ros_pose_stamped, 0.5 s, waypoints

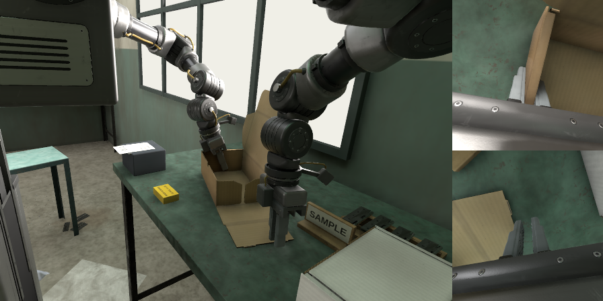R 410 -219 35, -2 -10 -99, -19 -98 10, 14. L 485 181 25, 38 -8 -92, -19 -98 0, 9. Base. Camera 95 -570 372, 44 84 -33, 89 -45 6
right_pose: {position: {x: 0.4103, y: -0.2191, z: 0.0350}, orientation: {x: 0.994, y: -0.096, z: -0.005, w: 0.051}}
right_gripper: {position: 0.0141}
left_pose: {position: {x: 0.4849, y: 0.1814, z: 0.0254}, orientation: {x: 0.975, y: -0.095, z: 0.198, w: 0.019}}
left_gripper: {position: 0.0090}
base: {forward: 0.0000, left: 0.0000, turn_left: 0.000}

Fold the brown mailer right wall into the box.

right_pose: {position: {x: 0.4134, y: -0.2097, z: 0.0109}, orientation: {x: 0.994, y: -0.101, z: -0.006, w: 0.051}}
left_pose: {position: {x: 0.4881, y: 0.1818, z: 0.0199}, orientation: {x: 0.972, y: -0.092, z: 0.215, w: 0.023}}
left_gripper: {position: 0.0000}
base: {forward: 0.0000, left: 0.0000, turn_left: 0.001}
